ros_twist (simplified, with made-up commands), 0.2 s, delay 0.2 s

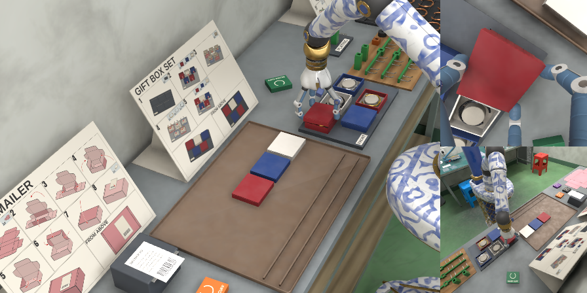R 532 -205 50, -3 5 -100, 100 0 -3, 87, tips 0 -68 146, 37 24 147, -36 23 147. Base. Camera -44 1222 1172, 42 -65 -63, -86 -50 -6

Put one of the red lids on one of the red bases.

twist: {linear: {x: -0.006, y: 0.005, z: -0.018}, angular: {x: -0.12, y: -0.13, z: 0.00}}
gripper: {position: 0.072}
thumb: {thumb_x: 0.000, thumb_y: 0.000, thumb_z: 0.000}
index: {index_x: 0.000, index_y: 0.000, index_z: 0.000}
middle: {middle_x: 0.000, middle_y: 0.000, middle_z: 0.000}
cmd_vel: {linear: {x: 0.000, y: 0.000}, angular: {z: 0.00}}
